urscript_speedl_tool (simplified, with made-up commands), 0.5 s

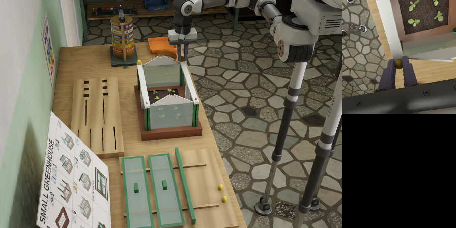R 57 842 1482, 2 100 0, -99 2 -15, 15. Base. Camera 1013, 1 61 79, 100 -1 0

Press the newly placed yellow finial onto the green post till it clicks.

speedl(in_tool([0.000, -0.001, 0.006, -0.01, 0.00, 0.00]), a=5)
rq_move(191)
set_base([0.000, 0.000, 0.000])
